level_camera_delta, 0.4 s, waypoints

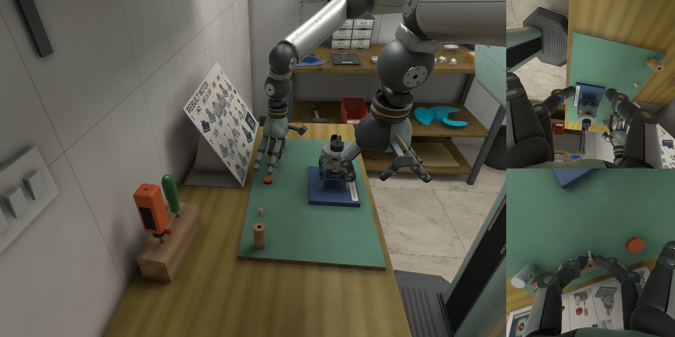R 54 562 854, -1 100 -3, -45 -3 -89, 10, tips 0 -14 145, 23 102 130, 0 13 147, -23 102 130. L 214 380 503, 0 98 18, -100 0 0, 46, tips 0 33 145, 23 -102 130, 0 -31 146, -23 -102 130. Base. Camera 1459, -2 58 82, 100 4 0

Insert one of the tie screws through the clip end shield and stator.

R500500500500500500490t500504499i500500500m500495500r500500500 L500500500500500500501t500501500i500498499m500500500r500498499 B500500500
